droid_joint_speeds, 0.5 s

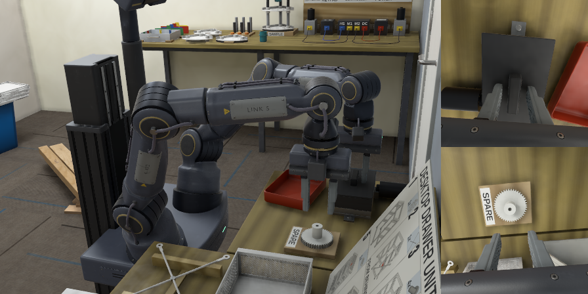R joints 1 24 14 66 -25 95 -79, 503 -251 114, 0 0 -100, 100 0 0, 38. L joints -25 51 16 45 -29 97 -54, 552 -11 71, 0 0 -100, -100 0 0, 34. Torso joints 272. Base. Camera 627 -1105 598, -33 86 -38, 94 34 -5

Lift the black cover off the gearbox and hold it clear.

[0.00, 0.00, 0.00, 0.00, 0.00, 0.00, 0.00, 0.65, 0.00, 0.00, 0.00, 0.00, -0.01, 0.00, 0.00, 1.00, 0.000, 0.000, 0.000, 0.000]
